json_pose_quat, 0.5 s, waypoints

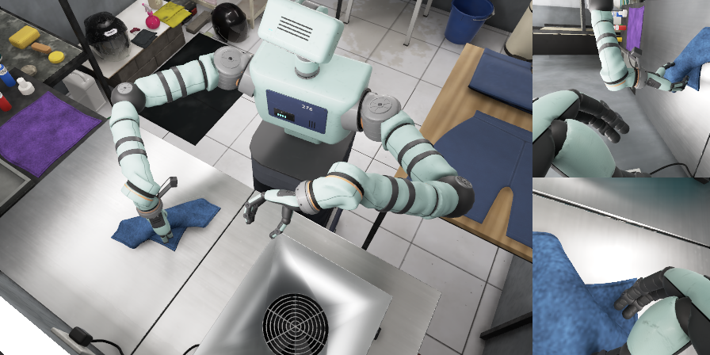R 532 -218 44, -33 -34 -88, 62 62 -47, 47, tips 12 9 105, 17 69 105, 4 69 105. L 529 94 307, 63 -21 -75, 19 98 -11, 43, tips 13 -11 104, 17 -67 105, 3 -67 105. Base. Camera 838 258 1051, -48 -24 -85, -43 90 -1
{"right": {"position": [0.532, -0.218, 0.044], "rotation": [0.092, -0.372, -0.895, 0.227], "gripper": 0.047, "thumb": [0.012, 0.009, 0.105], "index": [0.017, 0.069, 0.105], "middle": [0.004, 0.069, 0.105]}, "left": {"position": [0.529, 0.094, 0.307], "rotation": [0.344, 0.071, 0.932, -0.086], "gripper": 0.043, "thumb": [0.013, -0.011, 0.104], "index": [0.017, -0.067, 0.105], "middle": [0.003, -0.067, 0.105]}, "base": [0.000, 0.000, 0.000]}

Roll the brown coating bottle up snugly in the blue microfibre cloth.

{"right": {"position": [0.561, -0.187, 0.058], "rotation": [0.041, -0.381, -0.918, 0.099], "gripper": 0.062, "thumb": [0.012, 0.001, 0.105], "index": [0.017, 0.077, 0.106], "middle": [0.004, 0.078, 0.105]}, "left": {"position": [0.529, 0.095, 0.306], "gripper": 0.044, "index": [0.017, -0.068, 0.105]}, "base": [0.001, 0.000, -0.001]}
